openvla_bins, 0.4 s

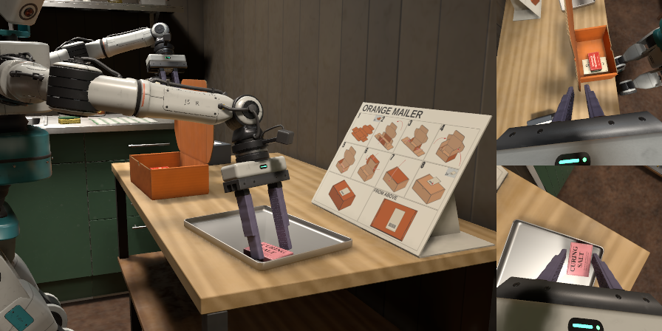R 43 154 926, 20 98 -4, -73 12 -67, 64. L -252 -214 1662, 20 95 -25, -90 7 -44, 27. Base. Camera 1169, 0 -98 -19

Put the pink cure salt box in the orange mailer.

128 130 128 128 126 128 90 128 128 128 128 128 128 53 128 128 128
